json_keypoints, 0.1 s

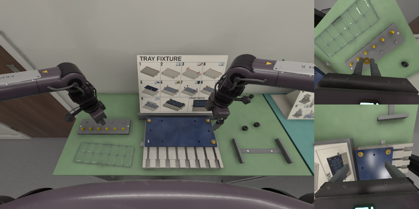R 441 -256 137, 0 0 -100, -100 0 0, 110. L 434 274 110, -1 1 -100, 71 71 0, 21. Base. Head 0 54. Camera 129 0 673, 58 0 -81, 0 -100 0
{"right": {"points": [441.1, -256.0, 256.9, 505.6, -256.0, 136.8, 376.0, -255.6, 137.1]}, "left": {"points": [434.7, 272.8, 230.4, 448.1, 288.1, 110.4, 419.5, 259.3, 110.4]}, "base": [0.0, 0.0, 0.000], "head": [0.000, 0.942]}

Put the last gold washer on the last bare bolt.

{"right": {"points": [440.7, -255.9, 257.1, 505.2, -255.9, 136.9, 375.7, -255.5, 137.2]}, "left": {"points": [415.2, 213.4, 231.1, 421.5, 220.9, 111.1, 407.0, 206.4, 111.2]}, "base": [0.0, 0.0, 0.001]}
